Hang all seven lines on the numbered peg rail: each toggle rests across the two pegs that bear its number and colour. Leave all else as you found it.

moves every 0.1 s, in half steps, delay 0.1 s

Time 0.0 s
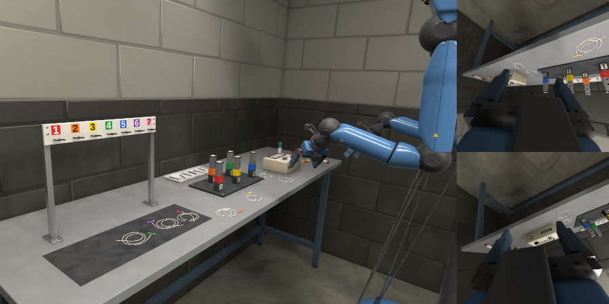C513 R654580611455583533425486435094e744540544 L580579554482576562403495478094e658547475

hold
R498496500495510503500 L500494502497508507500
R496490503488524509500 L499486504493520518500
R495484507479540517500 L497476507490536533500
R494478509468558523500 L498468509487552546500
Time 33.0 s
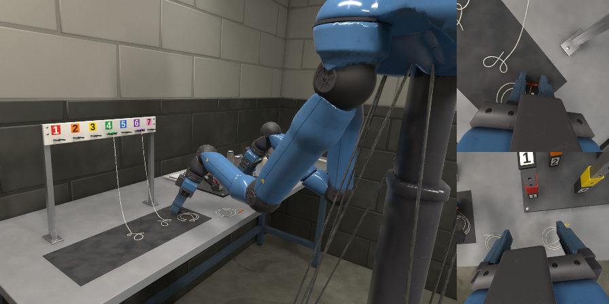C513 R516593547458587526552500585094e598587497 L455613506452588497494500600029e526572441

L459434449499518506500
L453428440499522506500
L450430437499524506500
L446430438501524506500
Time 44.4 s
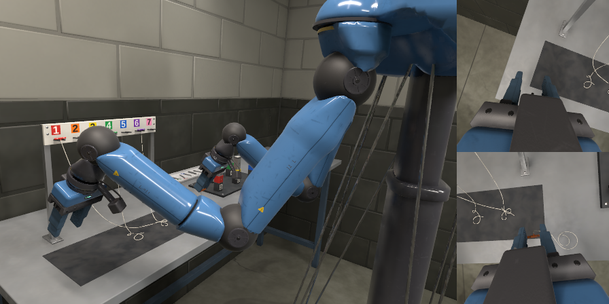C513 R477588495456586526550500586029e570584495 L411583404455586522545500589043e506573396

R420448451504502507500
R420446451504500507500
R423446453504500507500
R422448451504500507500
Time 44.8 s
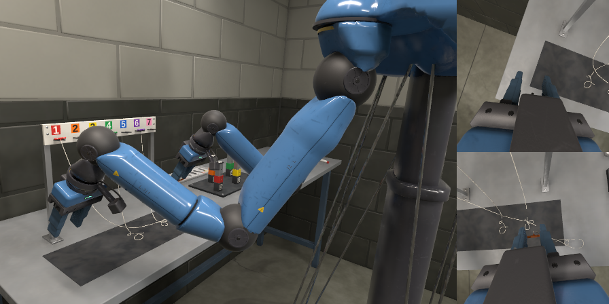C513 R459576485452583529551500586029e551576487 L411583404455587522545500589043e506573396

R421448453504500511500
R421446453505498513500
R419444454508498517500
R419444454510498518500
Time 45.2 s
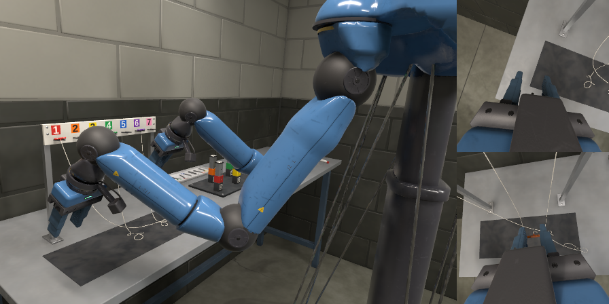C513 R444566476447578532552500586029e537565480 L411583404455587522545500589043e506574396

R419444454513496522500
R419442454513496524500
R417442456514496526500
R417442456514496526500
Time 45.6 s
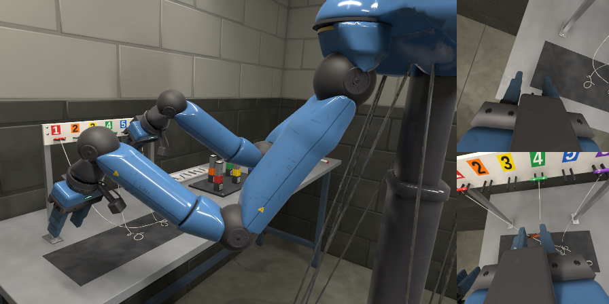C513 R423552465434564539550500586029e528553471 L411583404455586522545500589043e506574396

R420442459512496526500
R426446466511496524500
R442458477510496518500
R458470486507496513500
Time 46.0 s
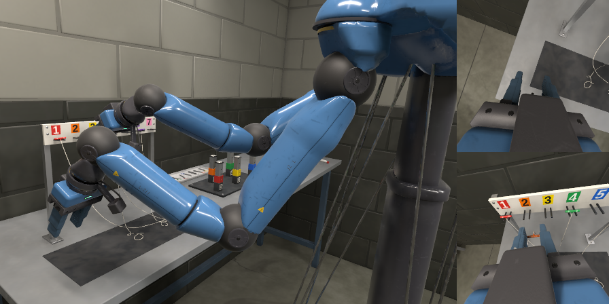C513 R406540457423548543548500588029e520539465 L411583404455586522545500589043e506573396

R478486494
hold
hold
hold
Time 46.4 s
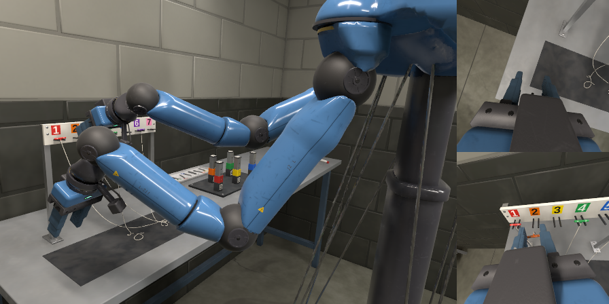C513 R402537456421544542547500588029e518533464 L411583404455587522545500589043e506574396

hold
hold
hold
hold
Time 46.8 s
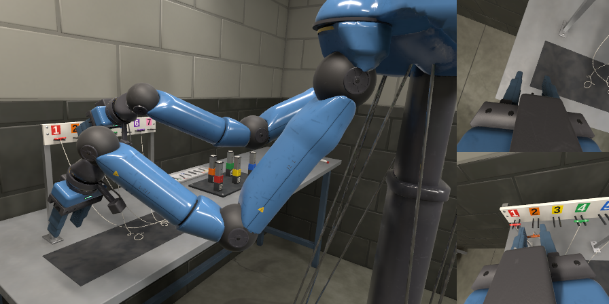C513 R402537456421544542547500588029e518533464 L411583404455587522545500589043e506573396

hold
hold
hold
hold
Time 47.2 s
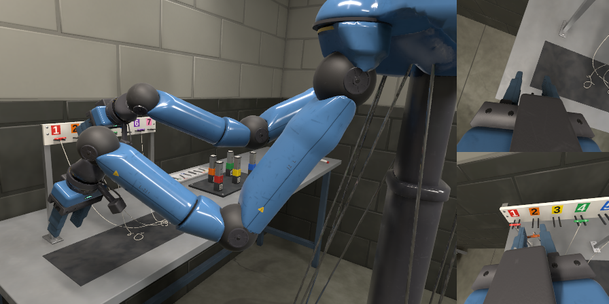C513 R402537456421544542547500588029e518533464 L411583404455586522545500589043e506573396

hold
hold
hold
hold
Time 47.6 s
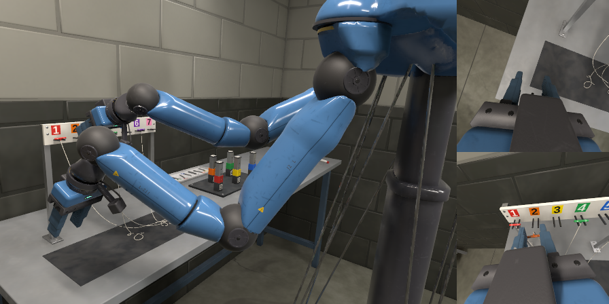C513 R402537456421544542547500588029e518533464 L411583404455586522545500589043e506573396

hold
hold
hold
hold
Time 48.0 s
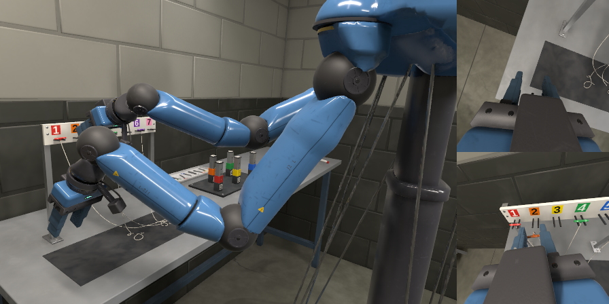C513 R402537456421544542547500588029e518533464 L411583404455586522545500589043e506573396

hold
hold
hold
hold
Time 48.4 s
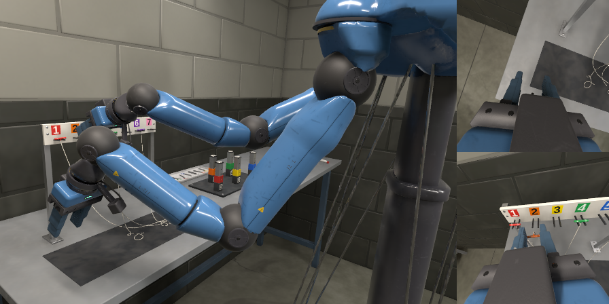C513 R402537456421544542547500588029e518533464 L411583404455586522545500589043e506573396

hold
R482500514
R466504525
R465506526
R473506520
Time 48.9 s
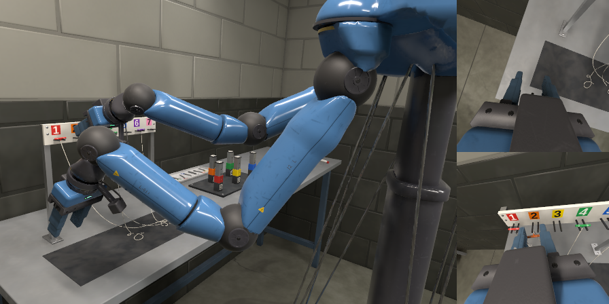C513 R398538458421544543547500588029e516530465 L412583404455586522545500589043e506573396

R486504511
R495504503500500502514
hold
R500500500
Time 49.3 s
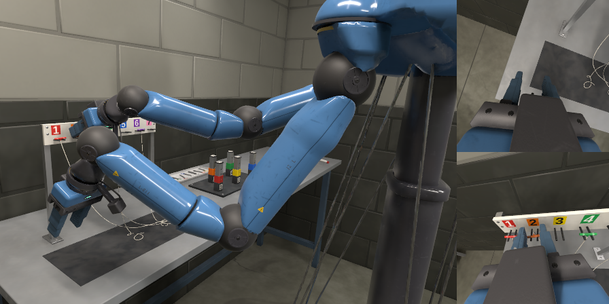C513 R394539461421544543547500588029e514527467 L411583404455587522545500589043e506573396

hold
hold
hold
hold
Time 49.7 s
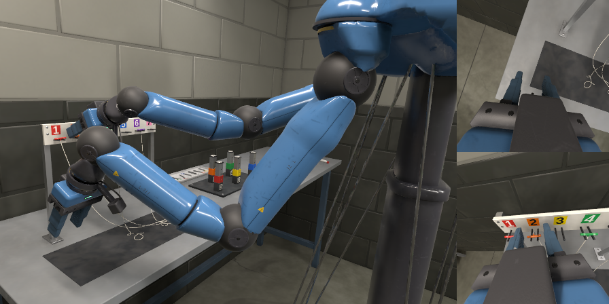C513 R394539461421543543547500588043e514527467 L411583404455587522545500589043e506573396

hold
hold
hold
hold
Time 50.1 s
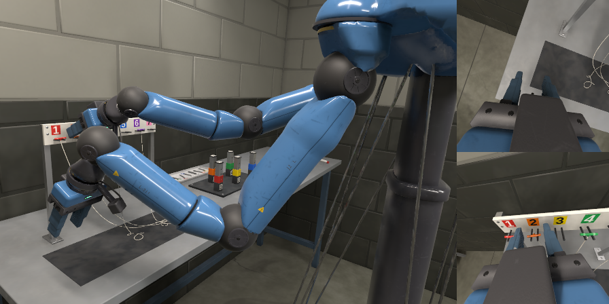C513 R394539461421543543547500588043e514527467 L411583404455586522545500589043e506573396

hold
hold
hold
hold
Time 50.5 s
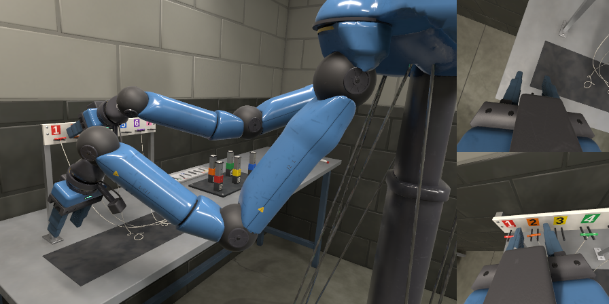C513 R394539461421543543547500588043e514527467 L411583404455587522545500589043e506573396

hold
hold
hold
hold
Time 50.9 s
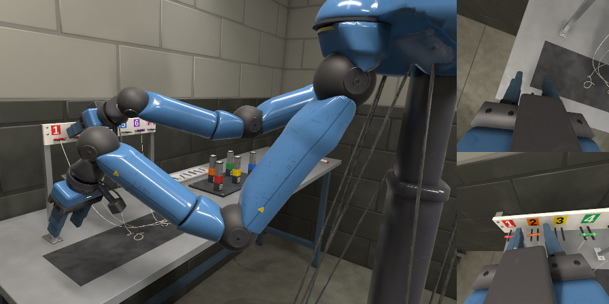C513 R394539461421543543547500588043e514527467 L411583404455586522545500589043e506573396

hold
hold
hold
hold
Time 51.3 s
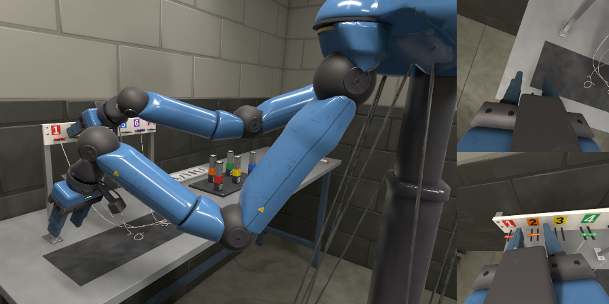C513 R394539461421543543547500588043e514527467 L411583404455586522545500589043e506573396

hold
hold
hold
hold
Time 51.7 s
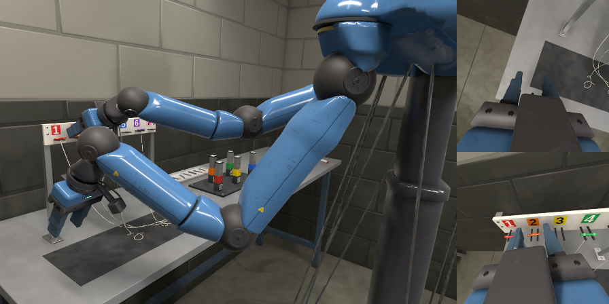C513 R394539461421543543547500588043e514527467 L411583404455587522545500589043e506573396

hold
hold
hold
hold
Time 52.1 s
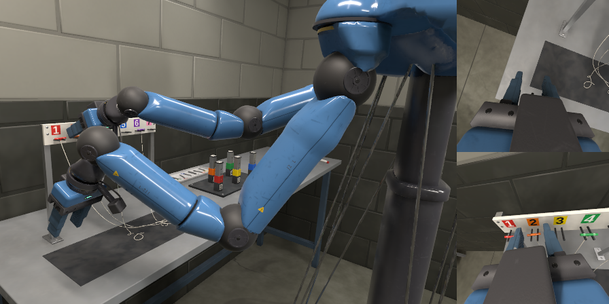C513 R394539461421543543547500588043e514527467 L411583404455586522545500589043e506573396

hold
hold
hold
hold
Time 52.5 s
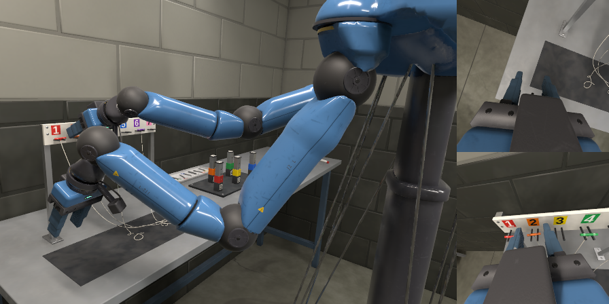C513 R394539461421543543547500588043e514527467 L411583404455586522545500589043e506573396

hold
hold
hold
hold
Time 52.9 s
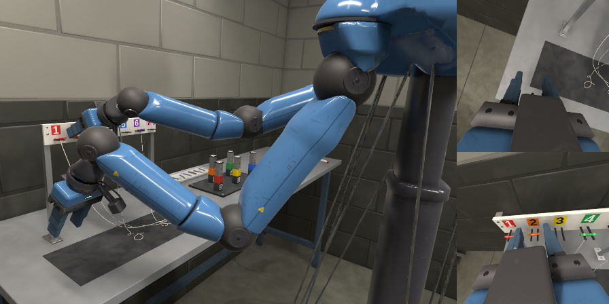C513 R394539461421543543547500588043e514527467 L411583404455586522545500589043e506573396

hold
hold
hold
hold
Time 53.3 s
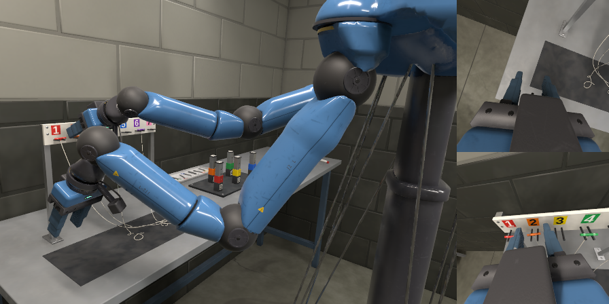C513 R394539461421543543547500588043e514527467 L411583404455587522545500589043e506573396

hold
hold
R518498488
R537498480498500498500
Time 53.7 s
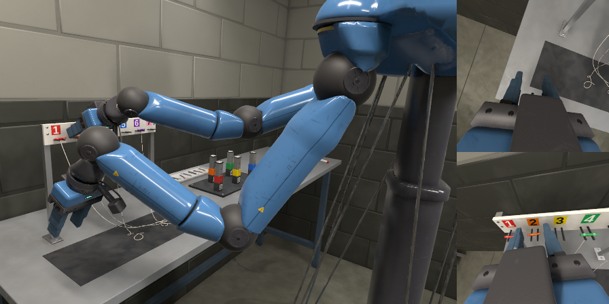C513 R394539461421543543547500588043e514527467 L411583404455586522545500589043e506573396

R558510494494500493500
R574522519494500489500
R580536543493498485500
R579542557492498481500
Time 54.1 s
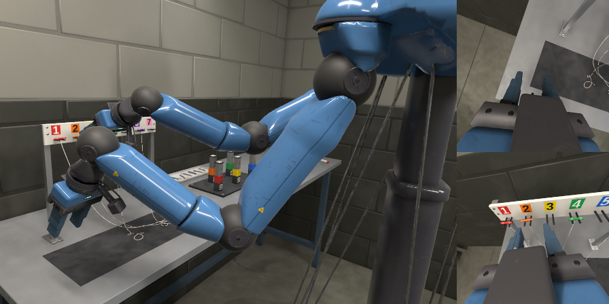C513 R406542460422548541547501588043e520540467 L411583404455586522545500589043e506573396

R577546564492500479500
R575546564492500479500
R575546564490500482500
R575546564490500482500
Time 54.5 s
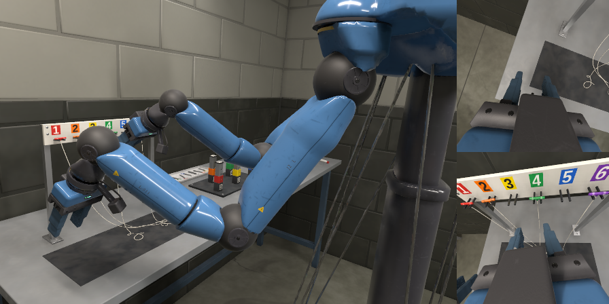C513 R423551473430561536545500589043e529556476 L411583405455587522545500589043e506573396

R575546566492500479500
R575544566492500479500
R575544566492500481500
R573546566492500481500
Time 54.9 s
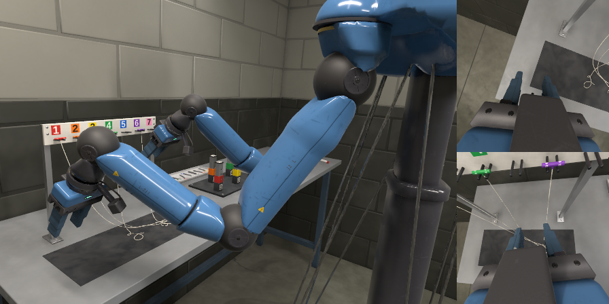C513 R438560485437572531545501589043e537567485 L411583404455586522545500589043e506573396

R574544568492500481500
R575542568492500483500
R575540566493502485500
R575538568496502489500
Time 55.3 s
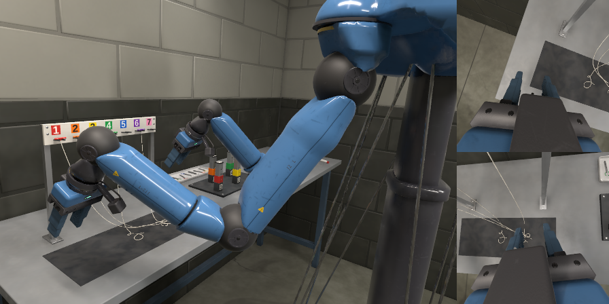C513 R456570501448582525544501590043e547574494 L411583404455586522545500589043e506573396

R577534568498504492500
R577530568499504494500
R577528568497506495500
R577528568497506495500
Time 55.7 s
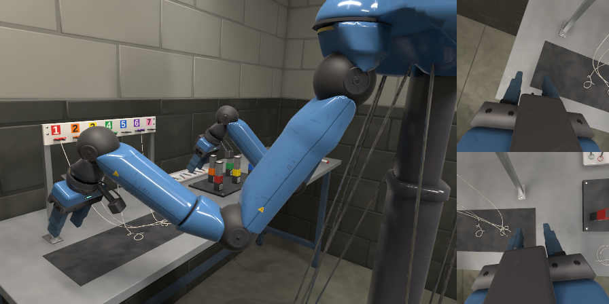C513 R473578515454585523546500589043e560581500 L411583404455586522545500589043e506573396

R577530566499506496500
R577530566499504496500
R577528568499504494500
R577528568499506496500
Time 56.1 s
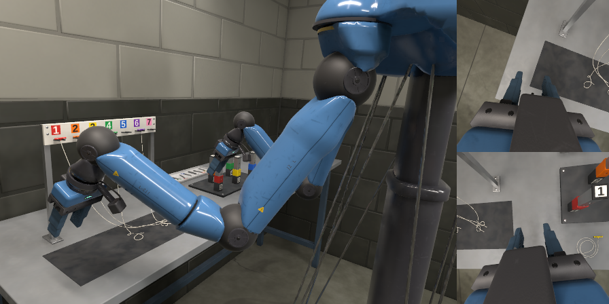C513 R491585530457587523549501587043e575585503 L411583404455586522545500589043e506573396

R577530566499506496500
R577530566499506496500
R575530566499506496500
R575532566499504496500
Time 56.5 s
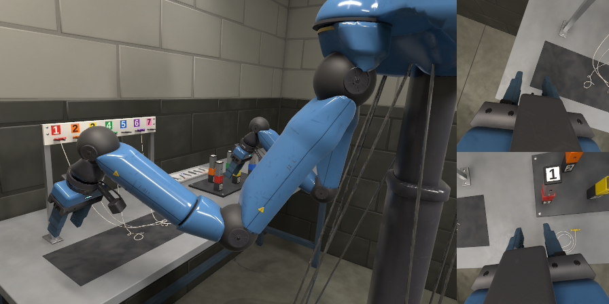C513 R508591544460589524552501585043e588587502 L411583404455586522545500589043e506573396

R573532565499504494500
R568532563499506496500
R556532554499504496500
R543528542499504496500
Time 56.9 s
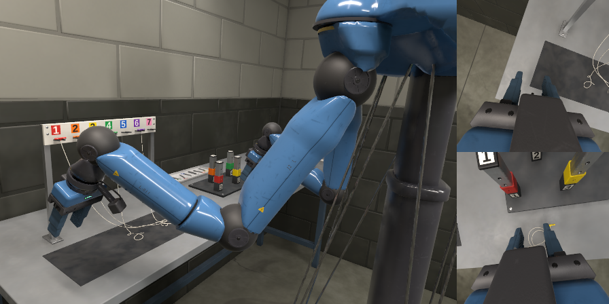C513 R524598558463590523555501583043e595587498 L411583404455586522545500589043e506573396

R526520527
R512516516
hold
hold
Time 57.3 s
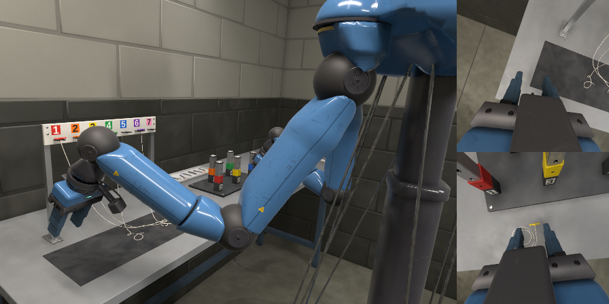C513 R531603565465591523556500583043e596587496 L411583404455586522545500589043e506573396

hold
hold
R493512506
R484526512
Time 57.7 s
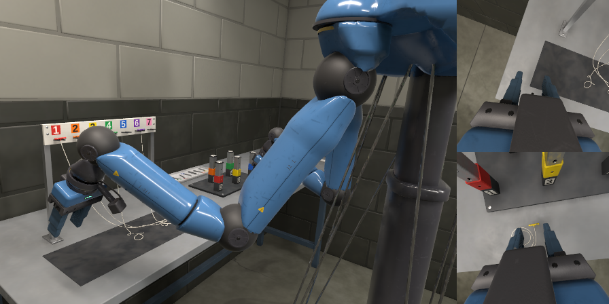C513 R530604565465591524557500582043e596587496 L411583404455586522545500589043e506573396

R480540512
R482548510
R489544506
R496530503
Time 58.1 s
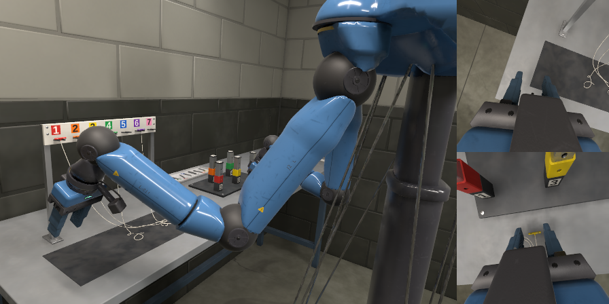C513 R526613568465591523557500583043e595587497 L411583404455587522545500589043e506573396

R500518502
R500510500
R500504500
hold
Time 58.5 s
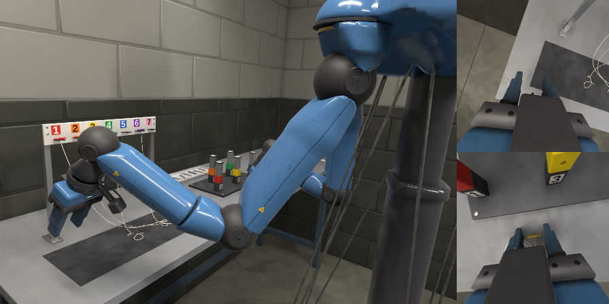C513 R526616568465591524557500582043e596587496 L412583404455586522545500589043e506573396

R500502500500500500480
hold
hold
hold
hold
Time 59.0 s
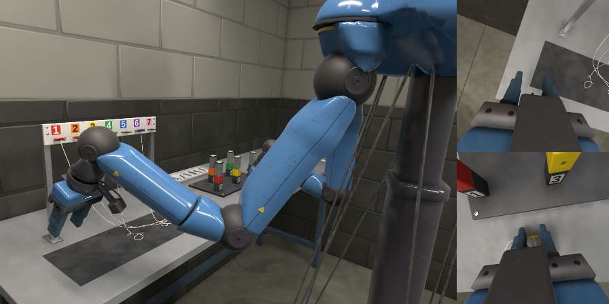C513 R526616568465591524557500582029e596587496 L412583404455586522545500589043e506573396

hold
R500502500500500500494
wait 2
R490488490
R477472478498500502500
R459458461501500504500
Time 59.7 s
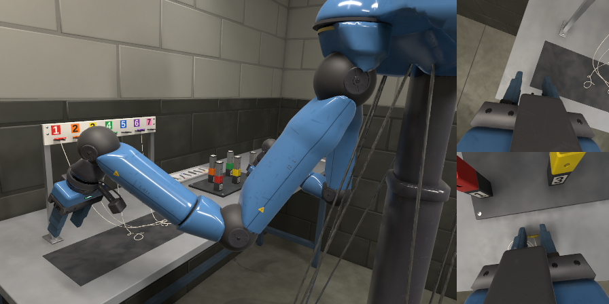C513 R525615566465591524557500582029e596587496 L411583404455586522545500589043e506574396

R446452448
R438450437503500504500
R433452434
R431454433501498504500
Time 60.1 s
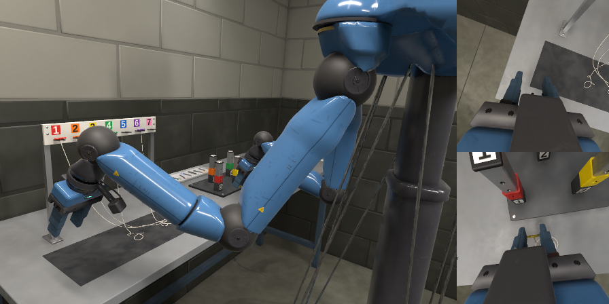C513 R512604555463589526557500582029e594587499 L411583404455586522545500589043e506573396

R429454433501498504500
R431454433501500504500
R431454433501500504500
R431454433501498506500
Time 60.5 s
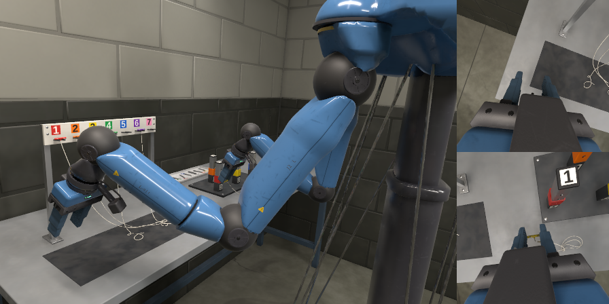C513 R497594540461588527557500582029e585586503 L411583404455587522545500589043e506573396

R429456433503498505500
R431456433
R430456431501500504500
R430456431501498504500
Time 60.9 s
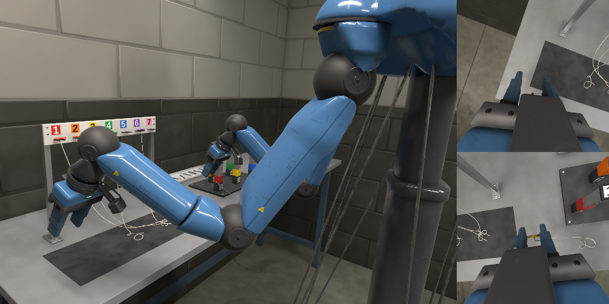C513 R481584525458586529556500583029e570584502 L411583404455587522545500589043e506573396

R430456431503498504500
R431456433503500505500
R431456433
R431456433501498506500
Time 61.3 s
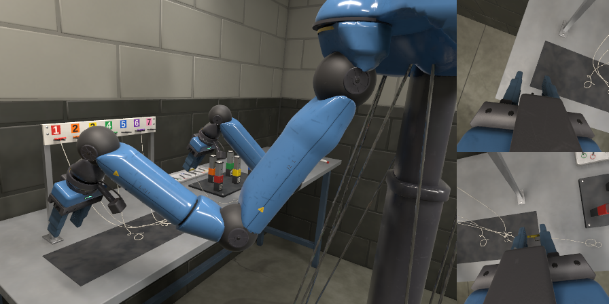C513 R465575510456584530556500583029e554578498 L411583404455587522545500589043e506573396

R429456433504498507500
R429454435504500507500
R429450435506500509500
R428450437507500513500
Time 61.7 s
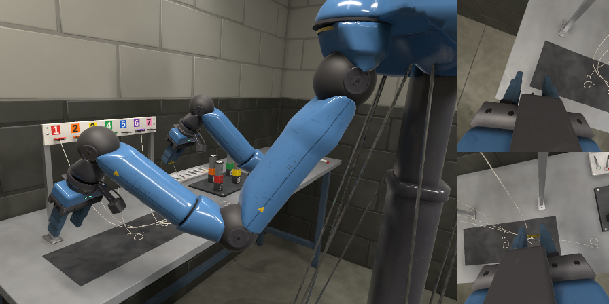C513 R449565496452581533556500583029e540569490 L411583404455587522545500589043e506573396

R426450440510502516500
R425448442510502516500
R425446442512502518500
R425446444512502518500
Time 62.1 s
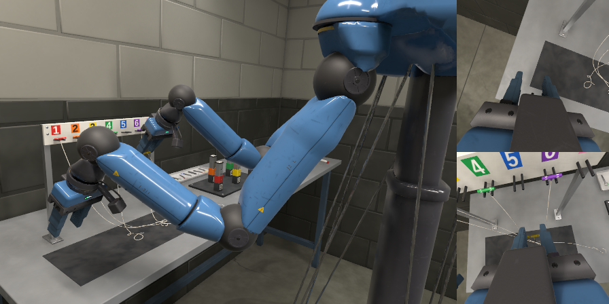C513 R435555484445574538557500582029e529558481 L411583404455586522545500589043e506573396

R425446446512500520500
R426446450512500518500
R430450457510502516500
R443458471507502513500
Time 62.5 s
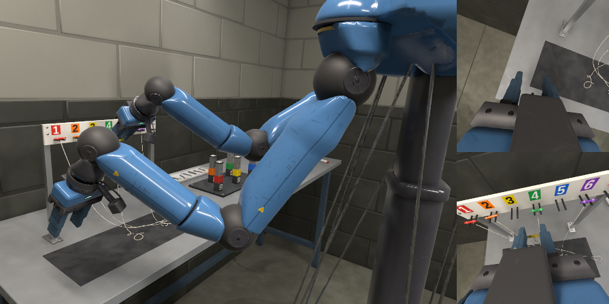C513 R416542471436561547559500581029e521544471 L411583404455586522545500589043e506574396

R460472484506500509500
R480486494503498505500
hold
R500500502
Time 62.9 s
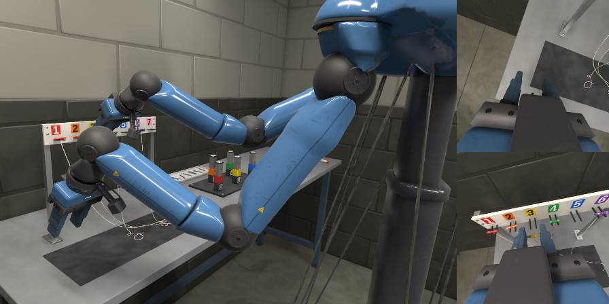C513 R409537468433556549559500581029e516534468 L411583404455587522545500589043e506573396

hold
hold
hold
hold
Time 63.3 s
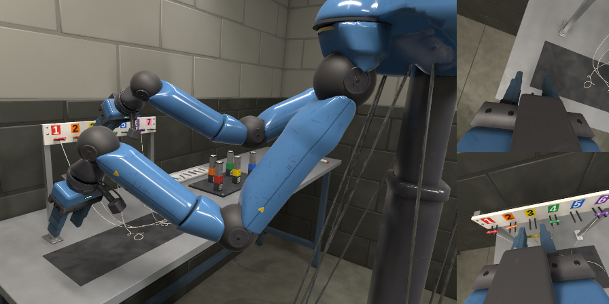C513 R409537468433556549559500581029e517534468 L411583404455587522545500589043e506573396

hold
hold
hold
hold
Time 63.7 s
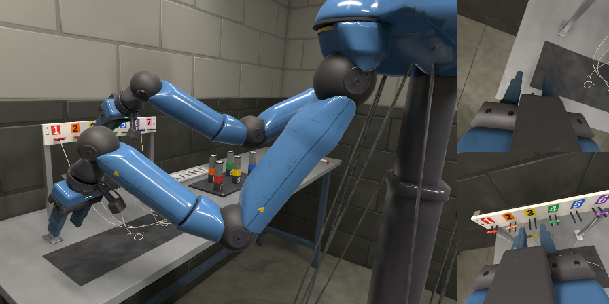C513 R409537468433556549559500581029e517534468 L411583404455586522545500589043e506573396

hold
hold
hold
hold
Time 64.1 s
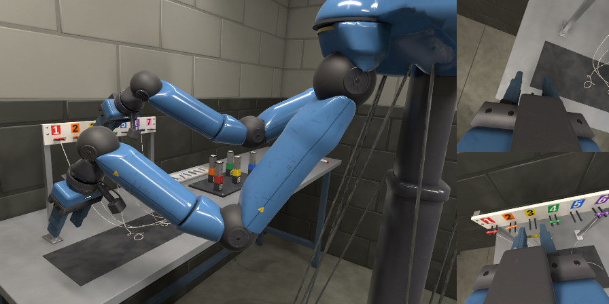C513 R409537468433556549559500581029e517534468 L411583404455586522545500589043e506573396

hold
hold
hold
hold
